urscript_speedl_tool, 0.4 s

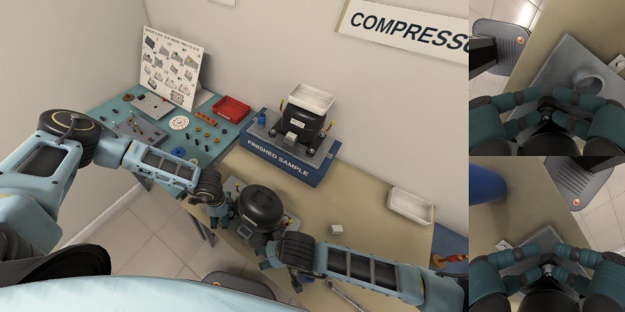R 126 666 109, -5 99 14, -95 0 -30, 15, tips 19 -15 109, 19 15 109, -19 15 109, -19 -15 109. L -38 667 234, 15 99 -1, 7 0 100, 14, tips 19 15 109, 19 -15 109, -19 -15 109, -19 15 109. Base. Camera 1493, 0 80 59, 100 0 0

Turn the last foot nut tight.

speedl(in_tool([-0.054, 0.014, 0.008, 0.00, 0.00, 0.00]), a=5) # right
rq_move(221) # right
set_thumb([0.000, 0.000, 0.000]) # right
set_index([0.000, 0.000, 0.000]) # right
set_middle([0.000, 0.000, 0.000]) # right
set_ring([0.000, 0.000, 0.000]) # right
speedl(in_tool([0.000, -0.002, -0.001, 0.00, 0.00, 0.00]), a=5) # left
rq_move(223) # left
set_thumb([0.000, 0.000, 0.000]) # left
set_index([0.000, 0.000, 0.000]) # left
set_middle([0.000, 0.000, 0.000]) # left
set_ring([0.000, 0.000, 0.000]) # left
set_base([0.000, 0.000, 0.000])
